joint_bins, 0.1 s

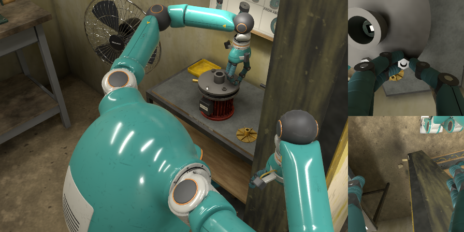R joints -45 97 114 134 -42 115 147, 182 -344 301, 0 0 -100, 0 100 0, 126, tips 0 -75 146, 12 74 147, -12 74 147. L joints 117 66 -85 92 -73 90 49, 525 207 178, 0 0 -100, 100 -2 0, 8, tips 0 12 146, 12 -12 148, -12 -15 146. Torso joints 439. Base. Camera -272 -660 1024, 38 64 -66, 85 -53 -3

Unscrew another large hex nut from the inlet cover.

128 128 128 128 128 128 128 255 128 128 128 128 128 128 128 128 128 128 128 128 128 128 128 133 0 128 126 126 128 130 127 128 131 127 128 128 128 128
